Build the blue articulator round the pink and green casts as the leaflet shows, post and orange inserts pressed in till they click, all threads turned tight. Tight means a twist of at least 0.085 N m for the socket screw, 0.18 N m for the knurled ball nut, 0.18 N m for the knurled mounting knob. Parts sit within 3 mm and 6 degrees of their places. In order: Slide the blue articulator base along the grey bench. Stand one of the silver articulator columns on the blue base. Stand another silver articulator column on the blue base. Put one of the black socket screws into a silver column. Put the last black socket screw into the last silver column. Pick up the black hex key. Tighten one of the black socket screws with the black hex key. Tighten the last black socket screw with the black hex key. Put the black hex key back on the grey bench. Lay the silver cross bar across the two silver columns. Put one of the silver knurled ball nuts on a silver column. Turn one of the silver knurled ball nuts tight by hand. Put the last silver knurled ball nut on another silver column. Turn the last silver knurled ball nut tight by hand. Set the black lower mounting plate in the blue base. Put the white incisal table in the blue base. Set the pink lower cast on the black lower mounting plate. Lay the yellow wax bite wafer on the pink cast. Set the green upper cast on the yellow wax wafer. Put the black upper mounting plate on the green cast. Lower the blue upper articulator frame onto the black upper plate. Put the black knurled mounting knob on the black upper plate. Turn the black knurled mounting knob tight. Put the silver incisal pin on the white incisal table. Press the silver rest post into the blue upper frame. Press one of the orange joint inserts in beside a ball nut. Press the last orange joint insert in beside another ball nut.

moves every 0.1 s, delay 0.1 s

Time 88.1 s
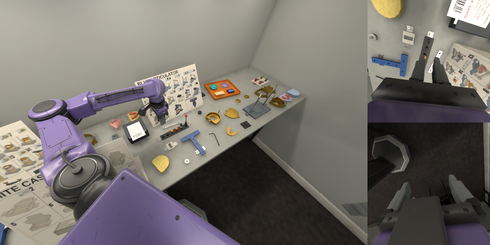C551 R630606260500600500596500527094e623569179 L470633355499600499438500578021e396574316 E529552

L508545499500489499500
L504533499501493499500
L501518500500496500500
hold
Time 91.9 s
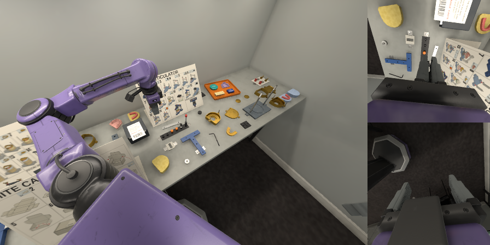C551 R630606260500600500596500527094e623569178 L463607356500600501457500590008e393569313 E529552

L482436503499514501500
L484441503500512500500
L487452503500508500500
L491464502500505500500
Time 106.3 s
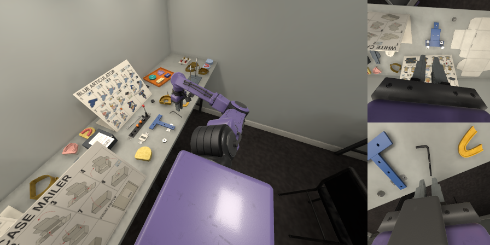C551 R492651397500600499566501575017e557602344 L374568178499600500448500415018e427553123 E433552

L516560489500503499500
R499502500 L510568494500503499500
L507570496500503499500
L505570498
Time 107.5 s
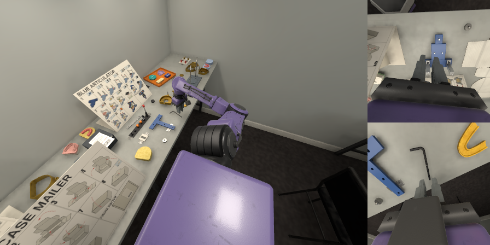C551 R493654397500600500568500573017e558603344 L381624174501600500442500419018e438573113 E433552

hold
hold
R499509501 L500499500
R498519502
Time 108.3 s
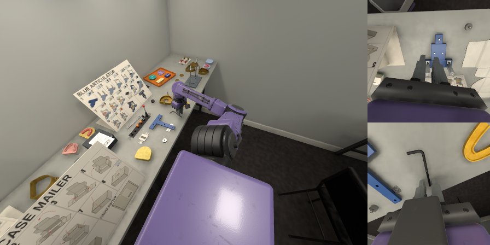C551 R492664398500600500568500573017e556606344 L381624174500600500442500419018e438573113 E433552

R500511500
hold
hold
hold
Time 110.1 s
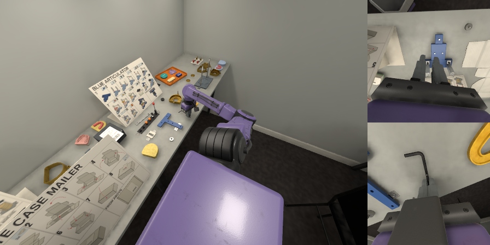C551 R522666397500600500580500560004e575607332 L372624197500600500428500431018e417573126 E444552

E651500
E668500
E679500
E683500
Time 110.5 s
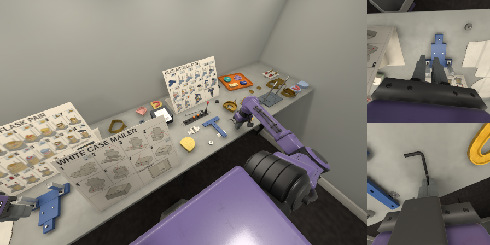C551 R601666364500600500599500512004e614607282 L371624265500600500403500476018e376573181 E474552

E681500
E673500
E659500
E640500
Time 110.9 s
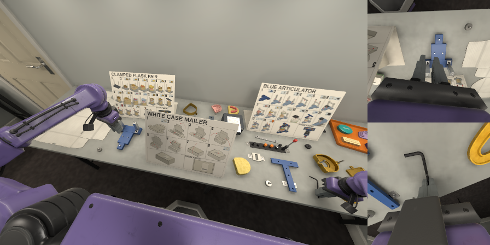C551 R666666247500600500576500435004e614607181 L437624349500600500416500555018e378573290 E521552

E615500
E587500
E555500
hold
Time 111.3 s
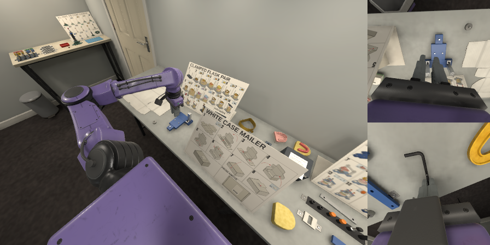C551 R654666170500600500538500407004e578607135 L498624365500600500451500587018e418573339 E548552

hold
hold
hold
hold
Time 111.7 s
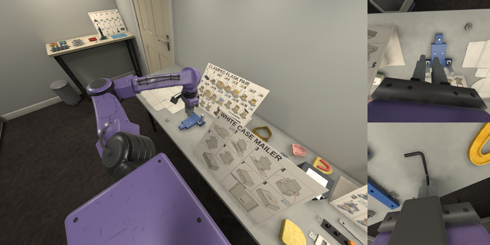C551 R650666160500600500532500405004e571607130 L507624365500600500457500590018e425573344 E552552

hold
R500488500500500499500 L505493495498501499500
R500475500500499499500e499494496 L511484490496502498503
R501458501501496498500e499490494 L520471481493503497500
R501448503501494498500e501487493 L527462474490504496500
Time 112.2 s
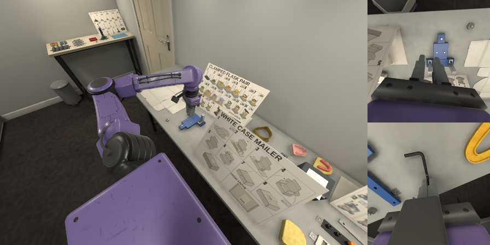C551 R650660160501600500533500406004e571606129 L510620362502600496458504591021e427571345 E552552

R502438506502492497500e504484493 L532455469486505494500
R503434509502491496500e507481494 L534451466483506493500
R503432515502490495500e509480495 L534450466481507492500
R503433520502489495500e513478497 L533451466480508493500
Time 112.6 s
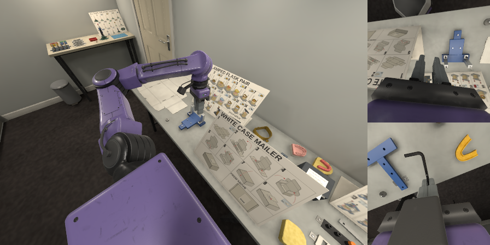C551 R650639162506600503542500409004e572600127 L521604351508597479465522591021e434564349 E552552

R501435527503488495500e515477498 L532452466479508493500
R500438534503488495500e518476500 L532452466479507493500
R496443542504487494500 L533452466478507493500
R493449548504486494500 L533451466479507494500
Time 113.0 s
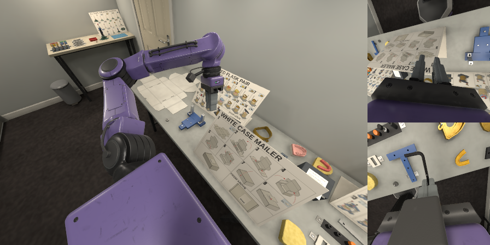C551 R650617173512599507554500416004e577592127 L532588340512589456476546586021e443556351 E552552

R489455554505486494500 L534450466479507495500
R486461557505485494500 L534450465481507495500
R482467561506485494500 L532455467483506496500
R478472562507484494500 L529462471486504497500e530487500
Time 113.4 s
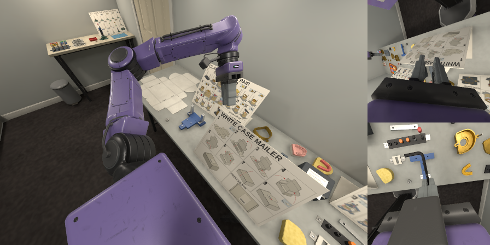C551 R646603191517597514568499426004e583584128 L543571329512576436485565575021e455548352 E552552

R475477564507484495500 L522478478490503498500
R472480564507484495500 L515494484
R470483565508484495500 L508506487497501499500
R468485565508484495500 L504511489
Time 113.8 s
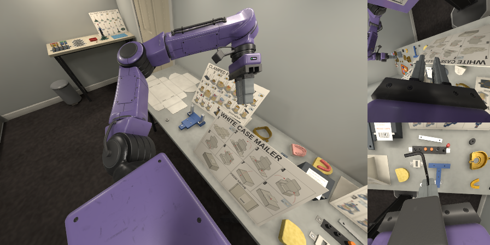C551 R637596213520595525580499440004e589576131 L549567322512570430488571569021e461547352 E552552

R466488564509483495500 L501509491
R464489563509483495500
R463491562509483496500
R461492561509484497500
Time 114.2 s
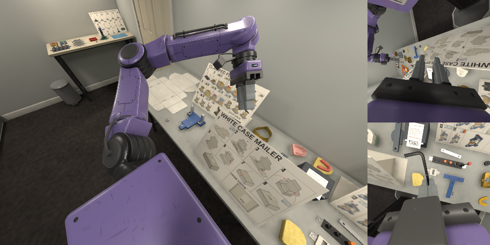C551 R625592234519591537590499456004e594566136 L550569320512570429489572569021e461547352 E552552

R460493561509484497500 L500500501
R458494560510484497500
R457494559510484497500
R455495558509484498500
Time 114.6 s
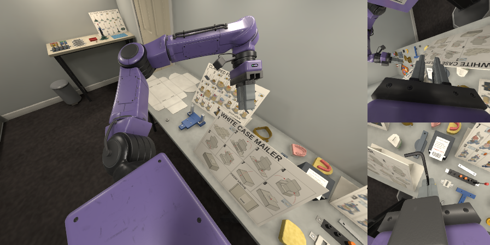C551 R613591251515587547596499471004e597557142 L550569320512570429489572569021e461547352 E552552

R454495557509485499500
R452495556509485499500
R451496554509486500500
R449496552509486500500
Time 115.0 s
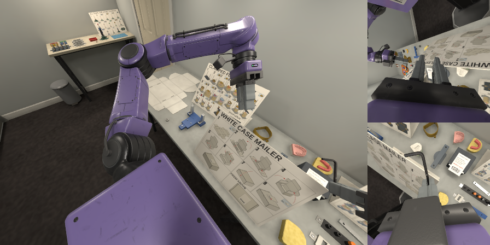C551 R596589272506582557599500490004e601542157 L550569320512570429489572569021e461547352 E552552

R448497550508487500500e506477547
R446497549508487500500e504479549
R444497547507488500500e501480551
R442497544507489501500e497480551
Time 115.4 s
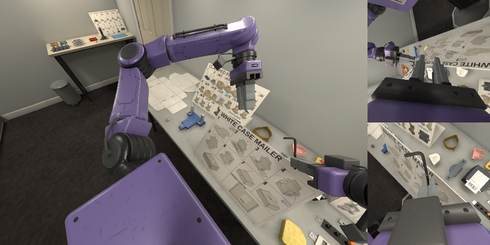C551 R578588289497577564600500504004e603534174 L550569320512570429489572569021e461547352 E552552

R441498538506491501500e492480549
R443498532506492501500e489481545
R451498522505494500500e488485535
R463498513504495500500e490489523
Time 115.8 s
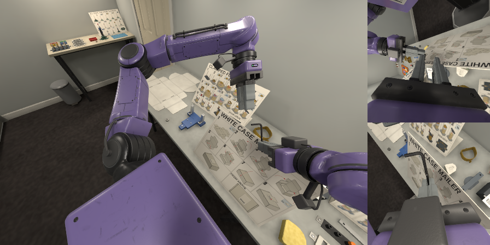C551 R559588300491573567599500514004e599527190 L550569320512570429489572569021e461547352 E552552

R479499506e494494512
R491499502
hold
hold
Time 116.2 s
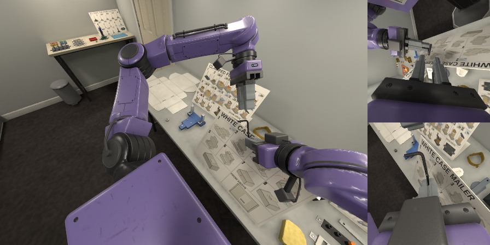C551 R553588302489572569599500516004e598525193 L550569320512570429489572569021e461547352 E552552

hold
L501505496
L502510491
L503516484
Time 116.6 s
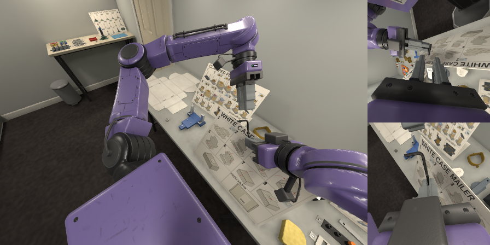C551 R553588302489572569599500516004e598525193 L550570319512570429489572569021e461548352 E552552

L504519481
L504518482
L503514486
L501508492
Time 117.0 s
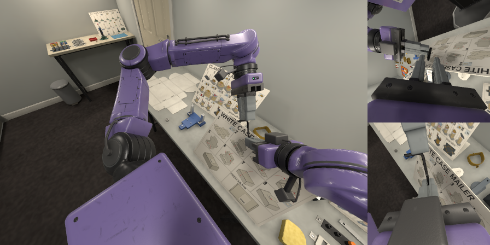C551 R553588302489572569599500516004e598525193 L551576313512570429489572569021e461549352 E552552

hold
hold
hold
L500499499500500500478
hold
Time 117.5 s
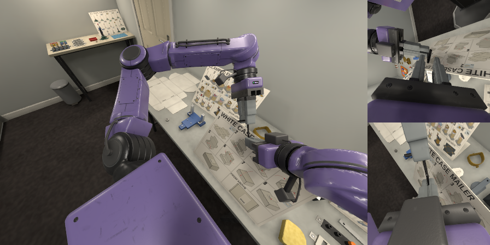C551 R553588302489572569599500516004e598525193 L551577312512570429489572569021e462549353 E552552

hold
hold
L500500500
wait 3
R500500500500500500516
hold
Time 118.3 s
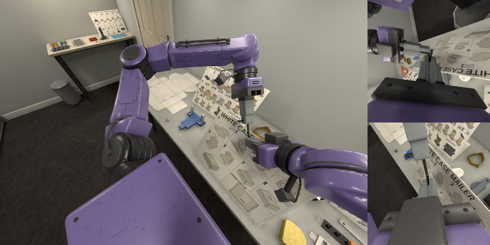C551 R553588302489572569599500516004e598525193 L551577312512570429489572569004e462549353 E552552

hold
hold
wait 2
R501493493 L491503500501498500500
R502487487 L480506502503495500500
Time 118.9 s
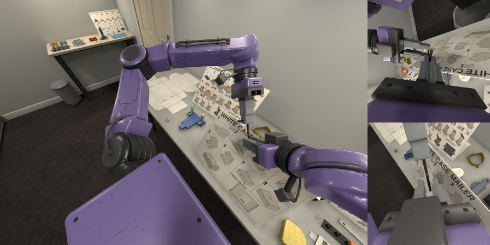C551 R553588302489572569599500516020e598525193 L551577312512570429489572569004e462549353 E552552

R504481484499500500500 L465513508506489501500
R506482483498501500500 L455519516510484503500
R514490478496503499500 L451527526513479505500
R525501471494505499500 L452532535514476506500
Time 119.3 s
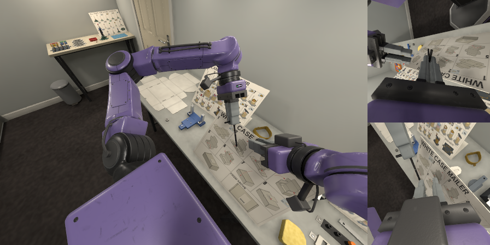C551 R556582296489573568599500515020e598526185 L538583317521576439475564572004e444556351 E552552

R537513462490507499500e507515463 L458536543515473508500
R545520455487509499500e507519461 L463537548516471510500
R548526450484511499500e505519463 L470538553517469513500
R549528449482513499500e502516465 L474539557516468515500
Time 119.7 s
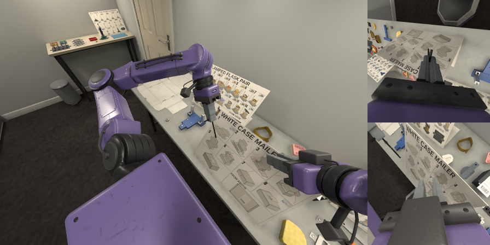C551 R569587282496581559600500506020e600531172 L525595331530588462446548569004e427569345 E552552

R548529450481514500500 L479539560515467516500
R547529450480514501500 L484539562514468517500
R546529451480514502500 L491538563512468517500
R546528450480514502500e498513480 L498537563510470517500
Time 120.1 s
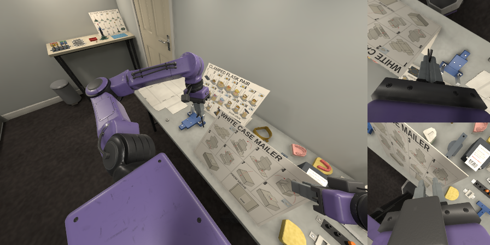C551 R585596265503591541600501491020e601537161 L519608351522597486417526549004e426571344 E552552

R546528449480515503500e499514482 L506536561508472517500
R546528449480515503500e500516483 L513535558507474516500e540478519
R546529449481514504500 L519533550506479513500
R546529449482513504500 L522531540504483510500
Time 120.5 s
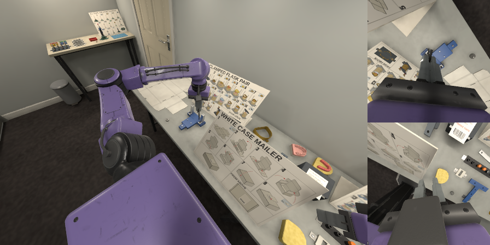C551 R600606248504598519597501474020e600542154 L521620371505600497403506522004e437564350 E552552

R544528450484511504500 L518527526503489506500
R541526453487510504500 L510522513
R533521462490507503500 L503515505
R524515472493505502500e500514491
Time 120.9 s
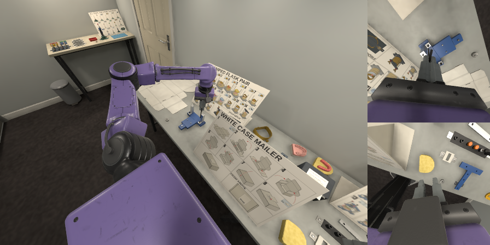C551 R612614235500600505593501464020e599547150 L525628377500600500401500513004e445562353 E552552

R514508484
hold
hold
hold
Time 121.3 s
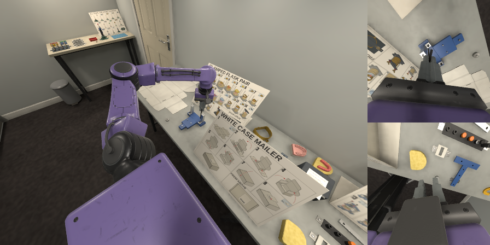C551 R617617229499600500592501461020e600551148 L526629378500600500401500513004e446562353 E552552

hold
L501508499
L501516499
L501521499
L500519500
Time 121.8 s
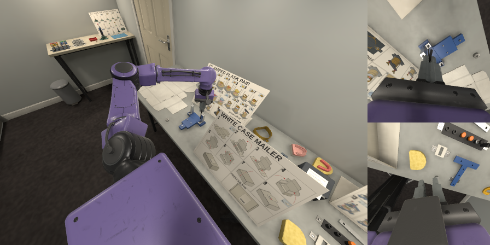C551 R617617229500600500592500461020e600551148 L526632377500600500401500513004e447563353 E552552

L500512500
hold
hold
hold
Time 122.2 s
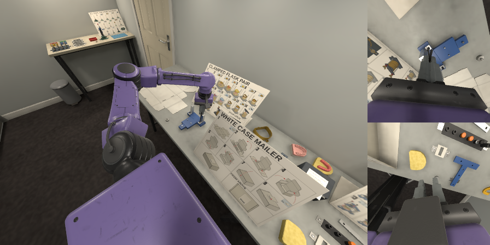C551 R617616229500600500592500461020e600551148 L526636377500600500401500513004e447563353 E552552

L500502500
L500504500
L499505500
L500504500500502500500
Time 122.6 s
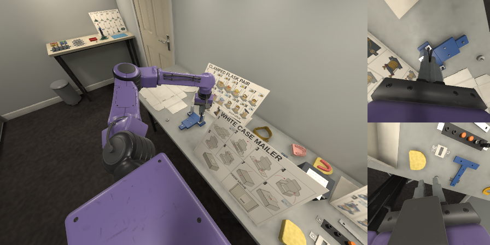C551 R617617229500600500592500461020e600551148 L526637377500600500401500513004e447563354 E552552

L500503500500511500500
L500502500500524500500
L499502500499543500500
L499502500499558501500e500507501
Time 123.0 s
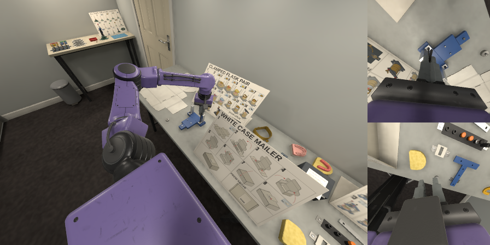C551 R617617229500600500592500461020e600551148 L526637378500600501406500535004e448564354 E552552

L499502500499568501500
R500500500 L499502500500572501500
L499502500500574500500
L499502500500574500500
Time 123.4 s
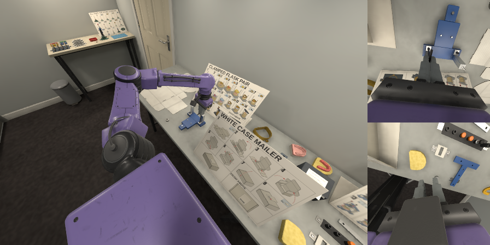C551 R617617229500600500592500461020e600551148 L526638378500600500460500592004e447566354 E552552

L499502501500574500500e498507500
L500502501500574501500
L500502501500574501500
L500502500500574501500
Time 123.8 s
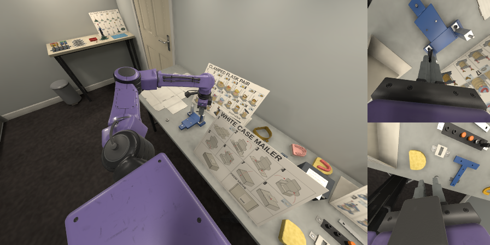C551 R617617229500600500592500461020e600551148 L526637378500600500543500590004e447567354 E552552

L500502500500574500500
L500502500500574500500
L500502500500574500500e498505500
L500502500500574500500
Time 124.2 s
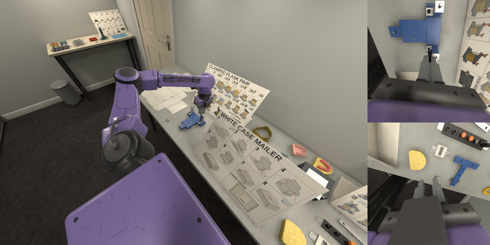C551 R617617229500600500592500461020e600551148 L526637378500600500593500537004e447568354 E552552

L500502500500574500500
L500502500500574500500
L500502499500574500500
L500502499500572500500e499507501
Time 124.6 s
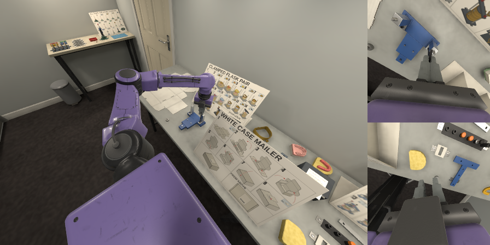C551 R617617229500600500592500461020e600551148 L526637378500600500583500445004e447569354 E552552

L500502499500561500500
L500502500500547500500
L500502500500528500500
hold
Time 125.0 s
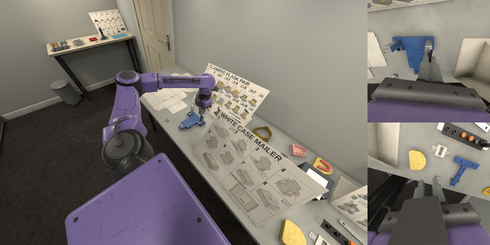C551 R617617229500600500592500461020e600551148 L526638378500600500537500407004e447571354 E552552

hold
hold
hold
L500498500500499500500
L500494500500496500500
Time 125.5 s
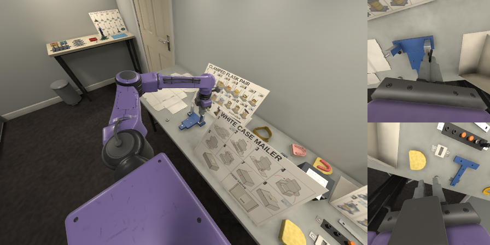C551 R617617229500600500592500461020e600551148 L526637378500600500534500406004e447571354 E552552

L500493500500486500500
L500495500500474500500
L500498500500457500500
L500500500500443500500
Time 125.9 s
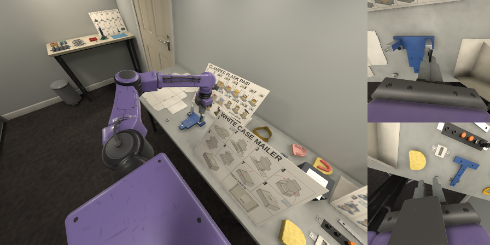C551 R617617229500600500592500461020e600551148 L526636378500600500557500418004e447570354 E552552

L500500500500433500500
L499501500500429500500
L499500500500427500500e500499500
L499500500500427500500
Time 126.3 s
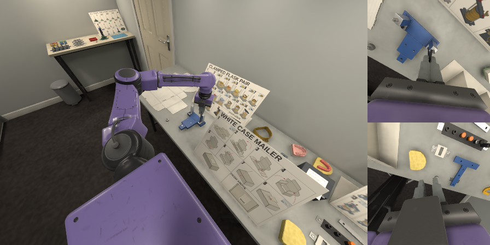C551 R617617229500600500592500461020e600551148 L526636378500600500596500473004e447568354 E552552

L499500500500427500500
L499500501500428500500
L500500500500428500500
L500500500500428500500e500498500
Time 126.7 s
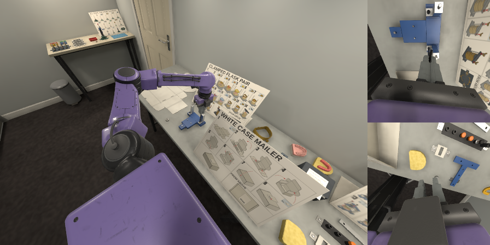C551 R617616229500600500592500461020e600551148 L526636378500600500578500563004e447567354 E552552

L500500499500427500500
L499501499500427500500
L499500499500427500500
L500500499500428500500
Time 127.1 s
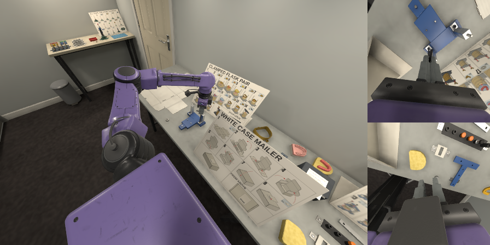C551 R617617229500600500592500461020e600551148 L526636378500600500504500600004e447566354 E552552

L500500499500428500500e500498500
L500500499500428500500
L500500500500427500500
L500500500500429499500
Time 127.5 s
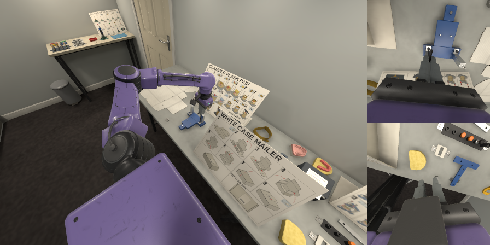C551 R617617229500600500592500461020e600551148 L526636377500600500428500570004e447565354 E552552

L500500500500440499500
L500500499500454499500
L500500499500473500500
L500500500500487500500
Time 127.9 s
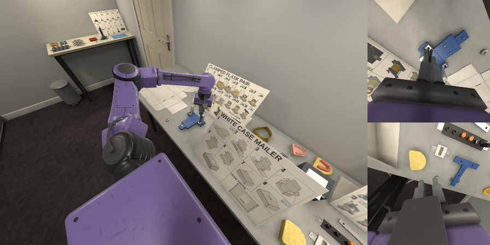C551 R617617229500600500592500461020e600551148 L526637377500600500401500517004e447563353 E552552

L500499500500496500500
hold
hold
L500502500
L500504500
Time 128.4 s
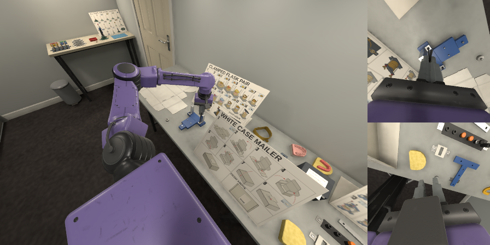C551 R617617229500600500592500461020e600551148 L526636377500600500401500513004e447563353 E552552

L500506500
L500505500500502500500
L500503500500511500500e499504500
L499502500500524501500
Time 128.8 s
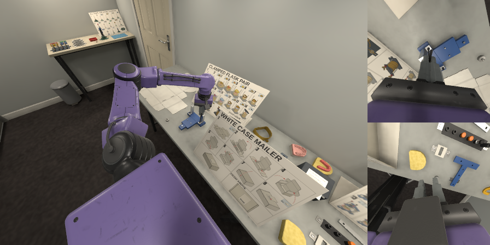C551 R617617229500600500592500461020e600551148 L526638377500600500401500514004e447563354 E552552

L499502500499543501500
L499502501499558501500
L499501501499568500500e498505500
L499501500500572500500
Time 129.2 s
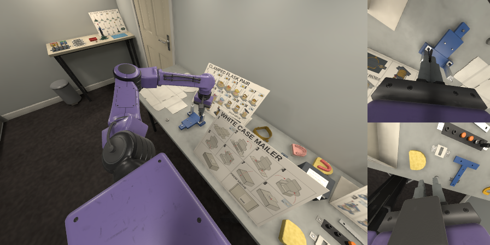C551 R617616229500600500592500461020e599551147 L526638378500600500420500560004e447564354 E552552

L499501500501573500500
L499501500501573500500
L500501501500573501500e501506501
L500501501500573501500
